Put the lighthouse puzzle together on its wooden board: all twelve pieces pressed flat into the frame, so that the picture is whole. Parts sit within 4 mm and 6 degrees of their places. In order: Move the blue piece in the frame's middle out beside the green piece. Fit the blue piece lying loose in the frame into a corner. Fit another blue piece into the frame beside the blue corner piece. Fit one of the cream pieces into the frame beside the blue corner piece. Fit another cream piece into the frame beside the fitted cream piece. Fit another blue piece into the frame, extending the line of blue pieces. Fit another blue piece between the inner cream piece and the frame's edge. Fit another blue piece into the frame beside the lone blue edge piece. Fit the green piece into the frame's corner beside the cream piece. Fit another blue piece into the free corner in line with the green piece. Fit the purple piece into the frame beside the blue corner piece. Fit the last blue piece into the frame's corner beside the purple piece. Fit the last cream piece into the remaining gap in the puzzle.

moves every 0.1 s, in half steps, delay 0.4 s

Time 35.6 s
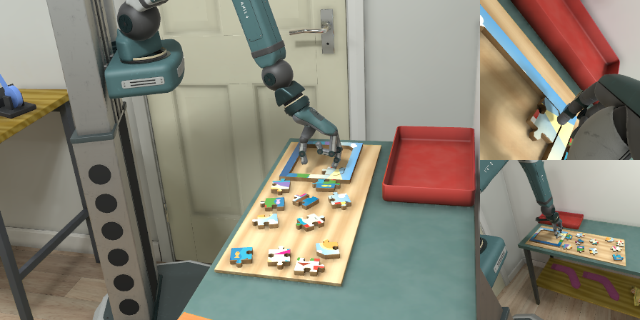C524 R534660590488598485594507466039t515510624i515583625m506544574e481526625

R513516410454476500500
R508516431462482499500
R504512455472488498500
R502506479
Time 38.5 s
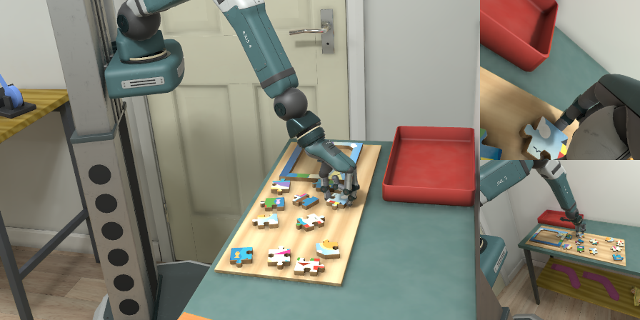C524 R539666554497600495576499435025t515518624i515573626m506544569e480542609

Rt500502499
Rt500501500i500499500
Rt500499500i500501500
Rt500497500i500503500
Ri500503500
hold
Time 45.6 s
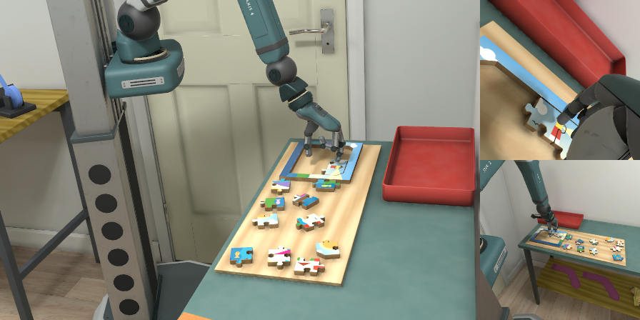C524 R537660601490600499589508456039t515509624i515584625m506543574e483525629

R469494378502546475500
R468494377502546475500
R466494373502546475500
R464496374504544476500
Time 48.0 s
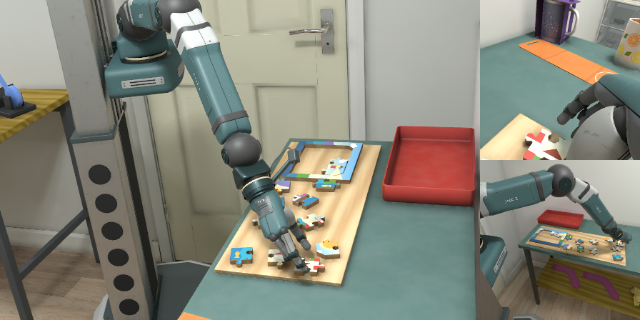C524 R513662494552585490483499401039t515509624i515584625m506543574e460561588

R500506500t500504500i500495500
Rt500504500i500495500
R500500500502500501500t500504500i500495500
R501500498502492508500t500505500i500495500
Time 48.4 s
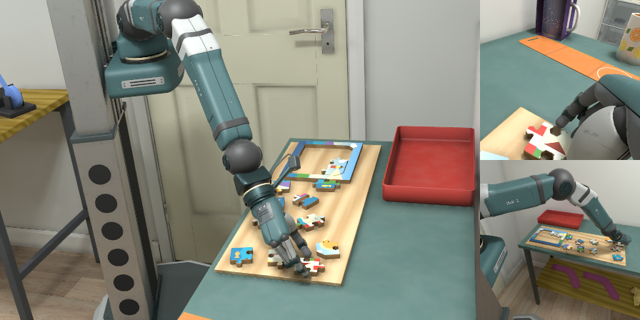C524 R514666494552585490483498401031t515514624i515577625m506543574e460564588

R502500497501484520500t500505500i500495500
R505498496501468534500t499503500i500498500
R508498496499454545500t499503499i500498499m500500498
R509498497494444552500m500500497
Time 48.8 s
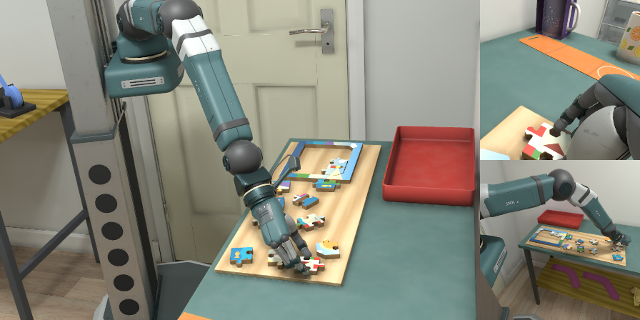C524 R514666494552585491484499401026t515517625i515572625m506543574e460564587

R507498500491438552500m500500497
R509498501486436549500t498502500i501497500m500500497
R509500504481436545500
R508500506475436541500
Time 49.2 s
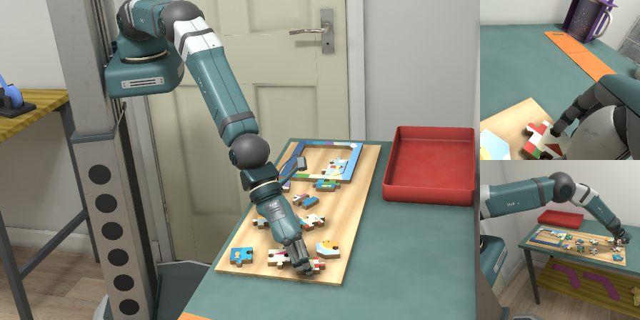C524 R514666494529596500509497400024t517518625i515571625m506543573e461566588

R507500507473440537500
R504502505476454528500
R502502504484468520500
R501500503490484510500
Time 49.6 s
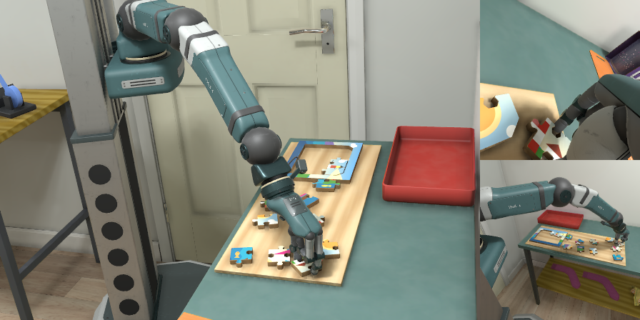C524 R514666494496600495553498415024t515518624i516571625m507543570e463571588

hold
hold
hold
Rt501502500i500498500
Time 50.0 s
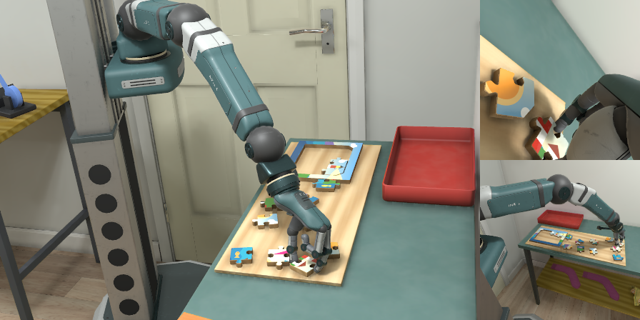C524 R515666494482596478575498434024t515518624i516571625m507543570e465569589

Rt500501500i500499500
Rt500499500i500501500
Rt500497500i500503500
hold
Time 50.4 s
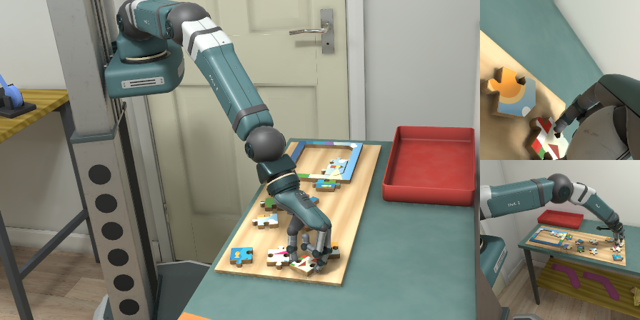C524 R515666494482595476576498436024t515518625i516571625m507543570e465568589

Rt500498500
Ri500502500
Rt500501500m500500501
hold
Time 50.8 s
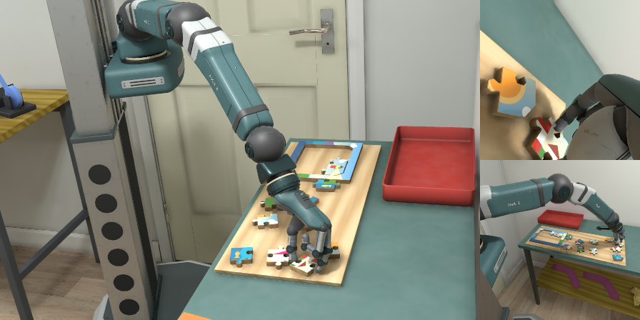C524 R515666494482595476576498435027t515516625i516573626m507543570e465568589

Rt500502500
Rm500500502
Rt500506500i499494500m500500504
hold
Rt500505500i500494500
R500502500i501496499
R500500500t500503499i501496499m500500498
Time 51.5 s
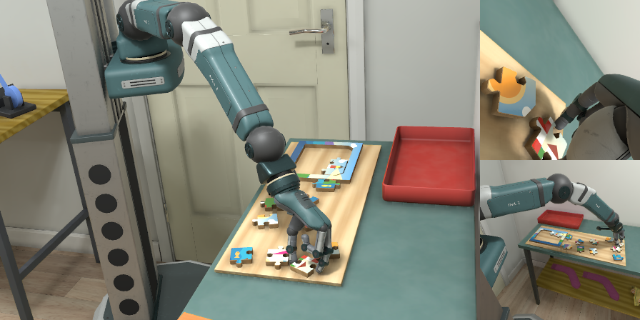C524 R515666494482595476576498435027t515517625i516575626m507543571e465568589

R500496500m500500497
R500490500
R500480500m500500497
R501472503
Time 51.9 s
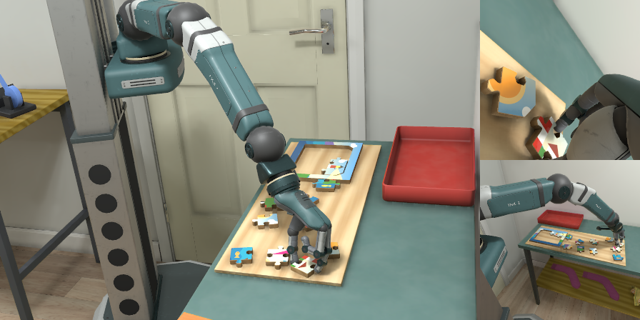C524 R515666494482595476576498435024t515519625i515572626m507543574e465568589

R503470517500498500500
R507472536498496499500
R512478568495494497500
R515484595495492497500
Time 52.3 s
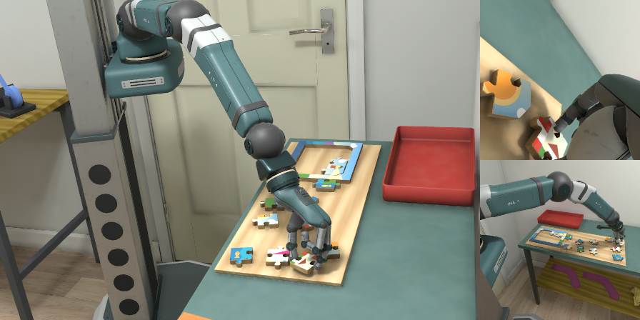C524 R515664494482595476576498435024t515519624i515572626m507543571e465566589

R517490613495490497500
R520492620495488497500
R521496623495486497500
R521496623497486498500
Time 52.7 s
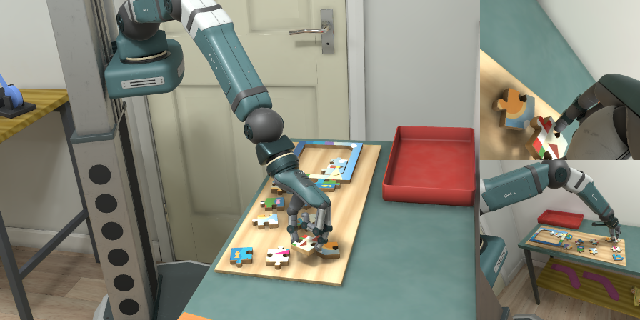C524 R516658502483595473578496437024t515519624i515572626m507543570e465555592

R521500623499486497500
R522500624501484498500
R522504624502482501500
R523504622503482502500
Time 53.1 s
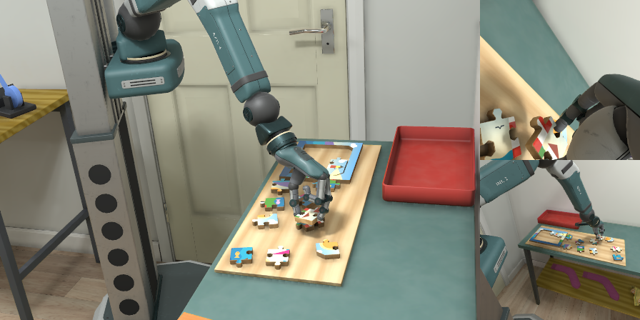C524 R520656528489594468583491446024t515519624i515572626m507543570e468540601

R523508622505482503500
R523510622507480504500
R523512622505478506500
R523514619505478506500
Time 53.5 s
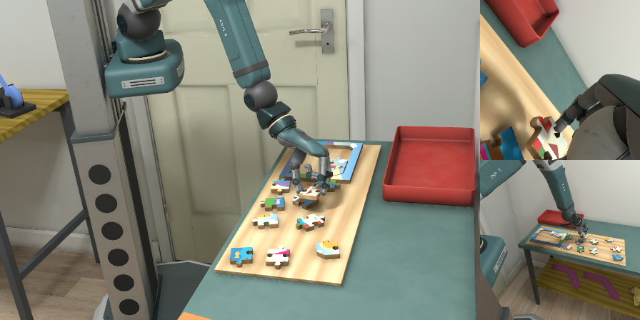C524 R524657553494594466589490456024t515519624i515572626m507543570e472531609

R520514606507482504500
R516516586507484504500
R512514557505490503500
R507512529503494502500
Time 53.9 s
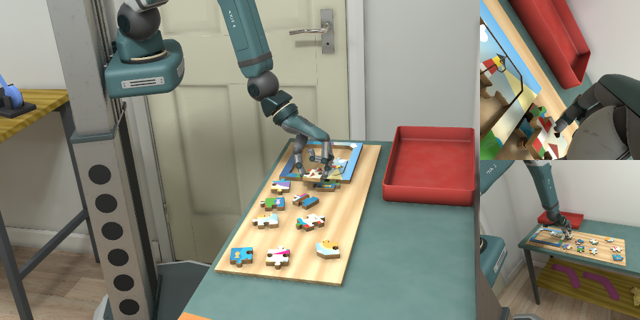C524 R529659578495595469595495469024t515519624i515572626m507543570e478527619

R505506511
R502502504
hold
hold
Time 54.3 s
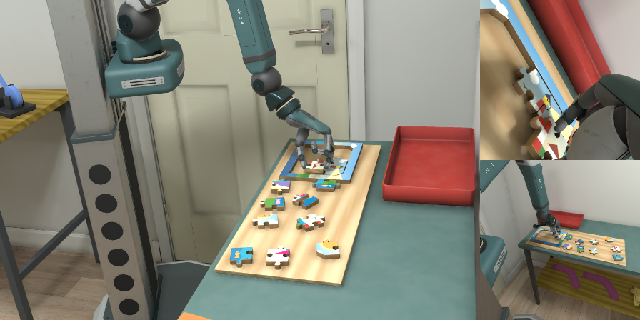C524 R531662593495596471597498478024t515519624i515572626m507543570e482527625

R502502501500498500500
R502504501497496501500
R502508501
R500508500
hold
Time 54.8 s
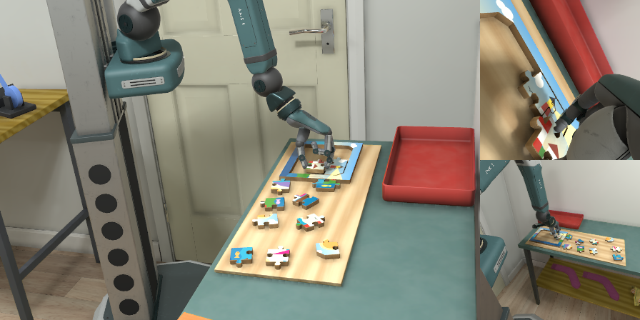C524 R532662594495596472598499478024t515519624i515572626m507543570e483527626

hold
R499502502t501502500i500499500
Rt500501500i501500500
R500500500t500498500i500502500
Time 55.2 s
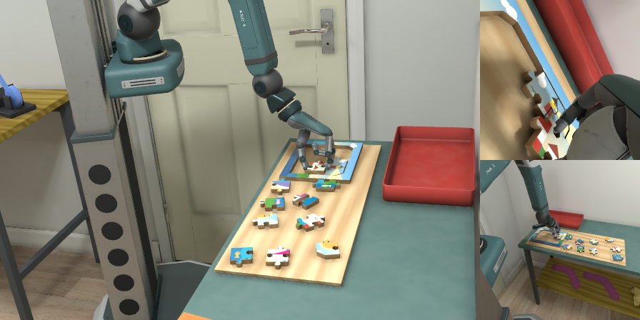C524 R532663594495595470598498480024t515519624i515571625m507543570e484528626

R498498499t499496500i500504500
R500488500t500490500i500512500m500500501
R497478501t500492500m500500503
R483476503504502505500t500496500i500507500m500500504
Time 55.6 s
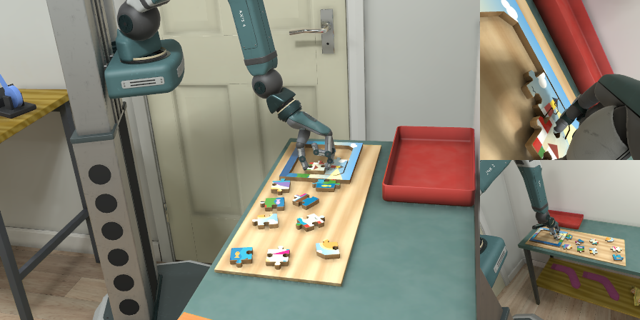C524 R532663594496595470598498480025t515518624i515572625m507543570e484528626

R467484506507502512500
R465494505508502513500
R473502504508502510500
R484512502
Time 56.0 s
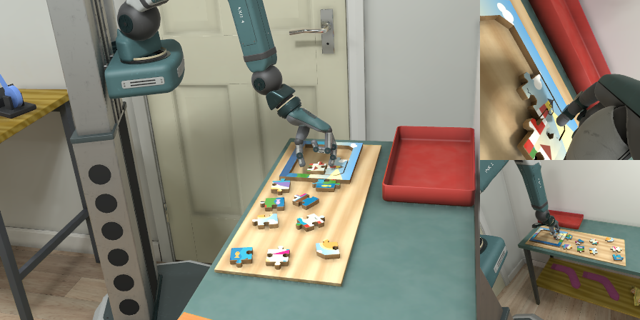C524 R531660594495595470598499480038t515510624i515583626m507543571e483526626

R493518500
R498520499500500500500
R500518500
R500518500
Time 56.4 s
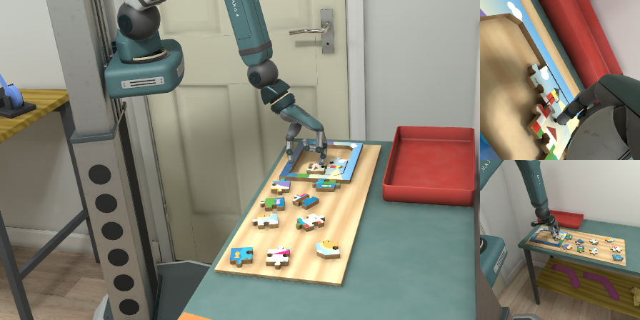C524 R525660596487596475597507478038t515510624i515583625m507543574e479522627

R498512499i501500500
R498496499
R498484499i502500500
R498482499
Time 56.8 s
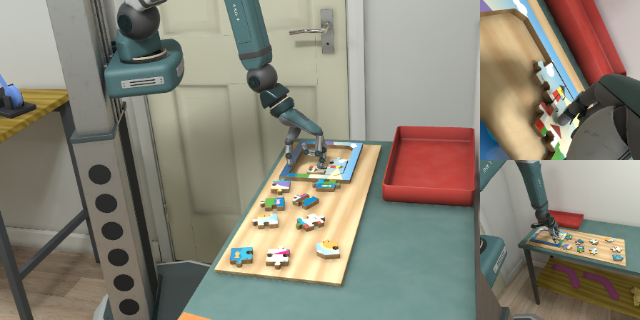C524 R525662596488596475597507478038t515510624i514583625m507543574e481524626

hold
Ri499500500
hold
R502500497500502500500
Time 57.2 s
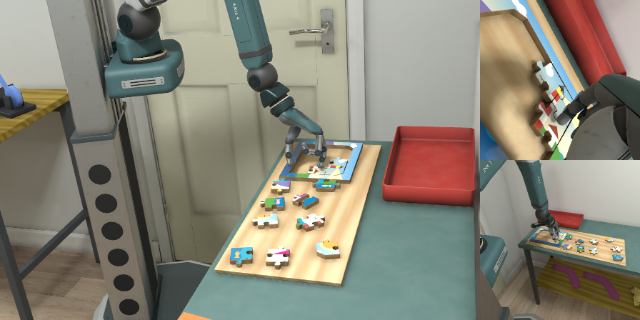C524 R525661596487596475597507478038t515510624i515583625m507543574e480524626

R500498486499506494500
R497498469497514486500
R492494444496526478500
R489490417495536468500
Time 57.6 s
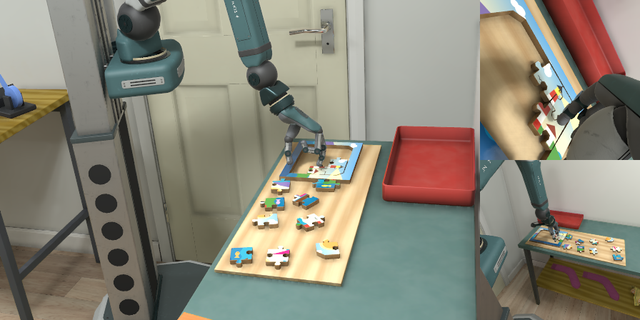C524 R524660596487596476597508478038t515510624i515583625m507543574e480523627

R488486400496540463500
R488486390499542466500
R488490386505542472500
R488496383511542476500
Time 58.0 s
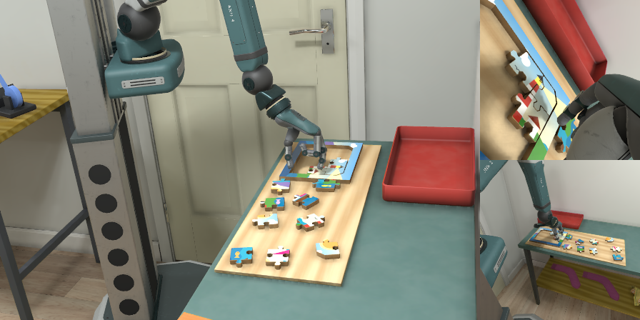C524 R524659587495597475594496465038t515510624i515583625m507543574e479524623

R489504381520540485500
R489510381527538492500
R490514387532536500500
R492516398530532501500
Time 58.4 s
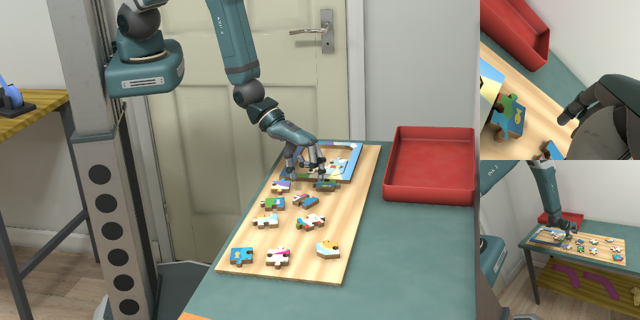C524 R523657565509597476576478439038t515510624i515583625m507543574e474528614

R492512422525524502500
R493510449516516501500
R497504476509508501500
hold
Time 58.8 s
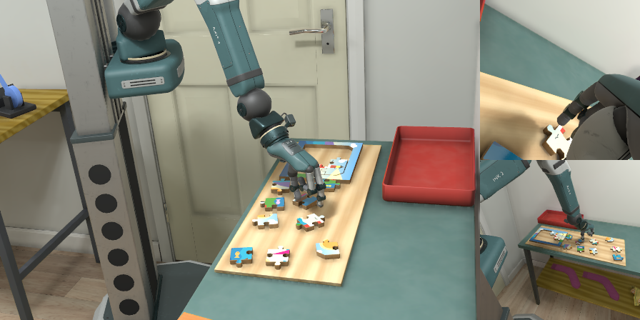C524 R521660543509599493556489418038t515510624i515583625m507543574e470534605

hold
R497500501
hold
hold
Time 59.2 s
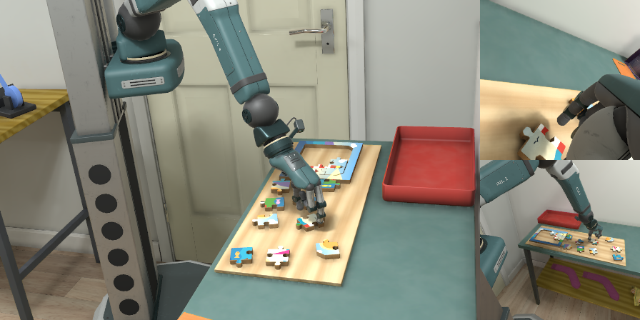C524 R521661534508600503547499412038t515510624i515583625m507543574e469540601

R500508500t500505500i500495500
R500518500
R500524500i500495500
R500520500t500504500i500495500
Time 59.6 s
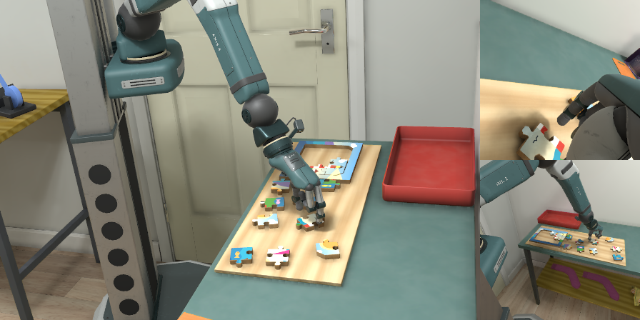C524 R520661534508600503547499412038t515510624i515583625m507543574e468540600

Rt500504500i500495500
R499504502499502497500i500495500
R498500499502508494500t500504500i500495500
R498500499506518487500t500504500i500495500
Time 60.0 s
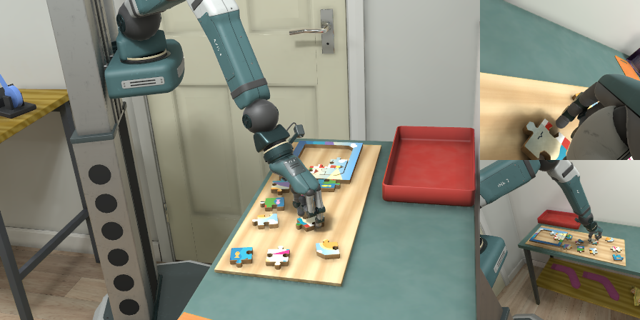C524 R520665534508600503547499412031t515515624i515578625m507543574e469542600

R496500499510534475500t501500500i500499500
R493502500511548462500t501503499i501497499m500500499
R489502502510554453500m500500498
R491504503508550452500t500505500i500496500m500500497
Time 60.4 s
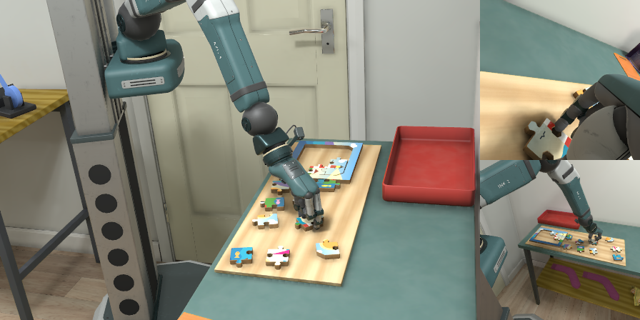C524 R520666534510599503545498411025t515518624i515573625m507543574e469543599

R493504503505538460500t500504500
R494504501502524472500i500496500m500500498
R497502501500512486500
hold
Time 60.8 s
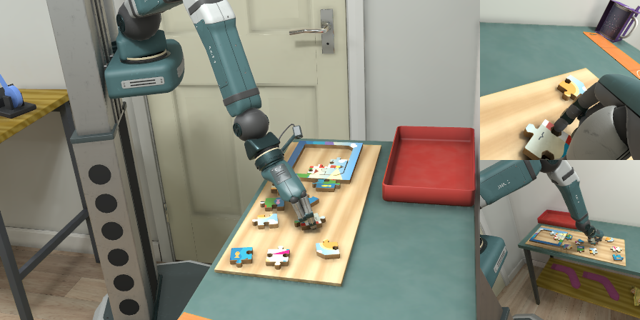C524 R520666534539592502512498401024t515519624i515572625m507543572e468543598

R500502500
hold
hold
hold
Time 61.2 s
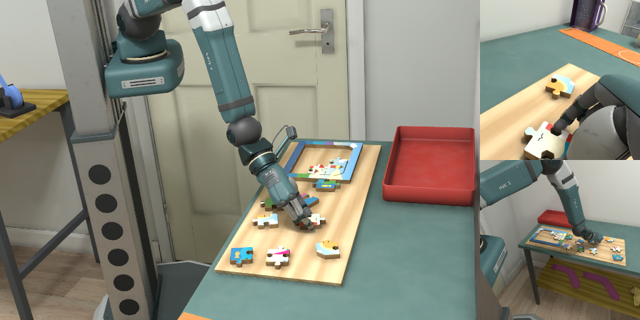C524 R520666534554584497496499400023t515519624i515572626m507543570e468545598

R500500500t500502500i500498500
R500498500t499500500i500500501
R500494500t500498500i500502500
R500490500t500496500i500504500
R500484500499496504500t500489500i500512499m500500501
R501480498499492512500t500484500i500517499m500500503
R504480498498478525500t500489500i500513500
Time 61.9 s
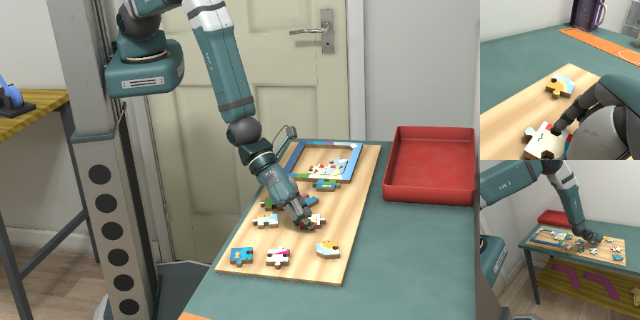C524 R520666534554584497496499400024t515519625i515573626m507543570e468545598

R508486498495462540500i500506500m500500503
R511490498491448549500
R513494499486438553500
R511498502480432551500
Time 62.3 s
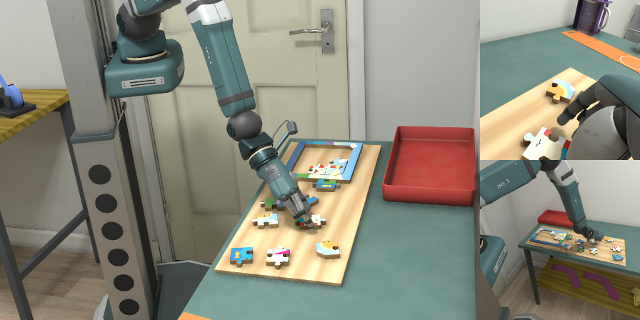C524 R519663534551586498499498400038t515510625i515583626m507543571e467542598

R508498506475430548500
R507500507471432543500
R507500507470436537500
R505502506474450528500
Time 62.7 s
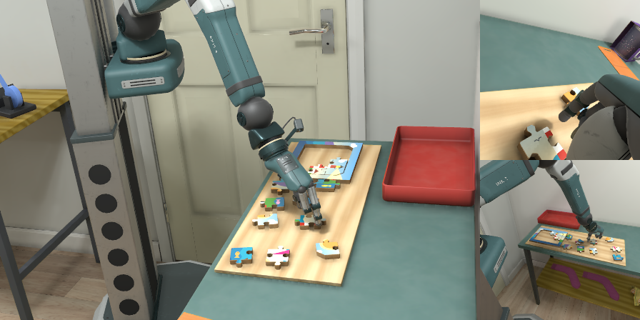C524 R520661534516599503539497408047t515504625i515589626m507543574e468540600

R504502505482468516500
R501500503490484508500
hold
hold
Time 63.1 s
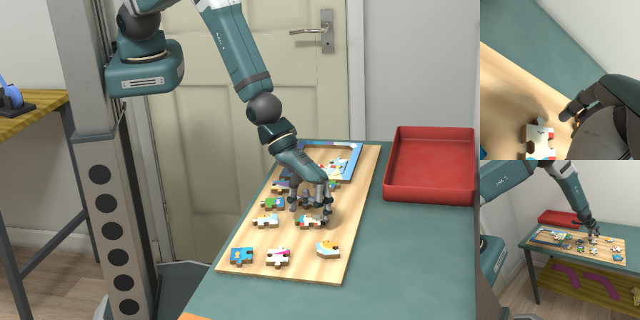C524 R521661535489598484577498436047t515504625i515589626m507543574e470540602

hold
R501508503500498500500t500504500i500497500
R501516503499498502500
R501522503i500497500
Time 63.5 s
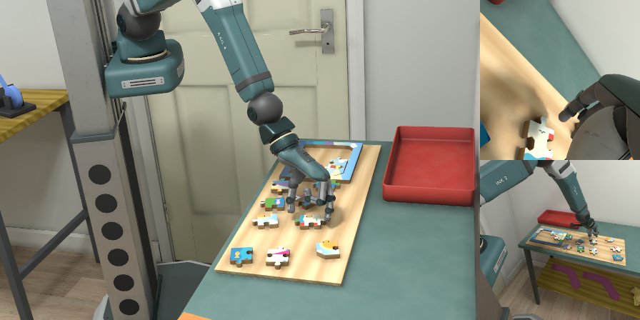C524 R521661535486596476583498445047t515504625i515589626m507543574e471539602

R500522500t500503500i500496500
R500514500t500503500
Rt500503500i500496500
Rt500503500i500496500
Rt500503500i500496500
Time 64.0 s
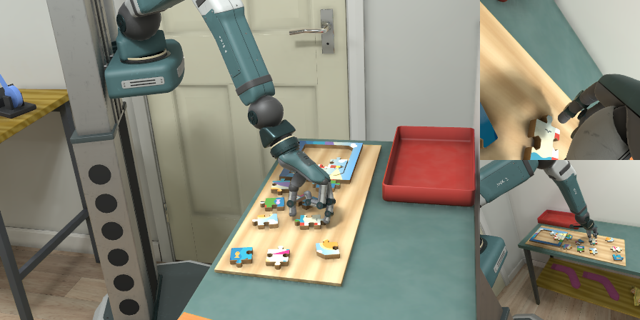C524 R521664535486596476584499446043t515507625i515587626m507543574e471541602

R500500500505508496500t500503500i500496500
R499498497512520489500t500503500i500495500
R496498495521538480500t501504500i501495500
R495498494528552473500i500494500
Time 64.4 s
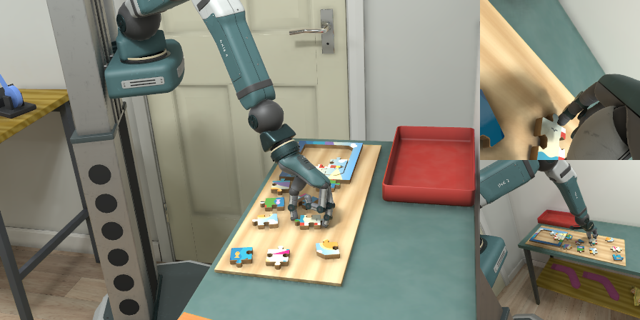C524 R521666535486596476584499446038t515510625i515582626m507543574e472543601

R495500494530560467500t501500500i500498500
R495500494526558465500t500503499i500497499m500500499
R495500497517546471500m500500497
R494500498512532479500t500505500i501496500
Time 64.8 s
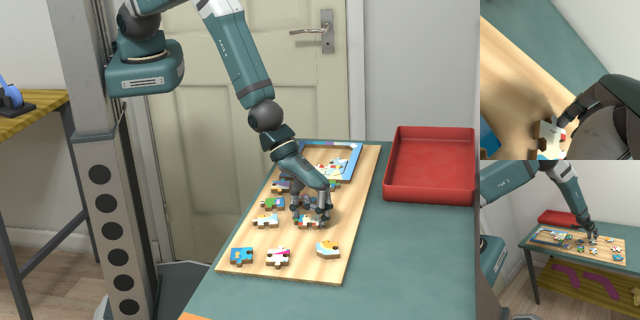C524 R521666535490598485575498434032t515513625i515577626m507543574e471543601

R497500501505516489500m500500497
Ri500496500
R500500500
hold
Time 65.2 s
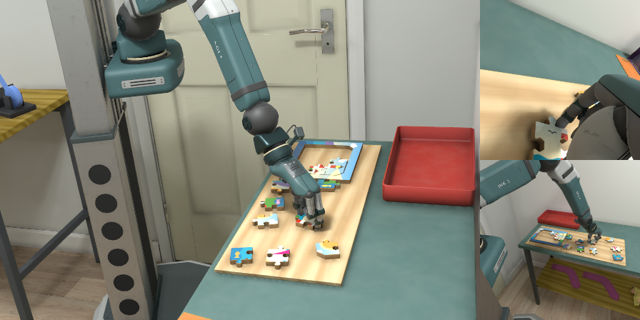C524 R520666535511599503544498410031t515514624i515576625m507543573e469543599

Rt500503500
Rt500501500i500499500
R500498500t500499500i500501500
Rt500497500i500504500
